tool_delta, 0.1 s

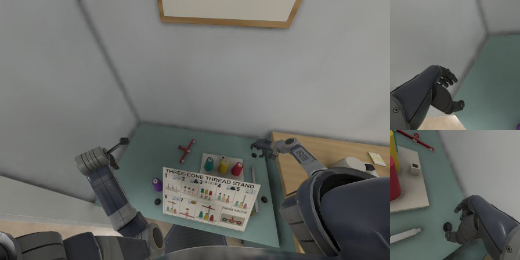R 397 750 413, -1 100 0, -58 0 82, 34, tips 15 13 125, 15 81 125, 6 44 74, -10 40 66, -21 39 60. L -379 566 255, 0 100 0, 76 0 -65, 50, tips 15 -15 124, 21 -79 126, 4 -79 125, -12 -80 122, -27 -82 109. Base. Camera 823, 0 78 62, 100 0 0

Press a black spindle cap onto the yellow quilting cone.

R482501520500499515501t500500500i500501500m500500500r500500499l500500500 L500500500500500500501t500500500i500500500m500500500r500500500l500500500 B500500500
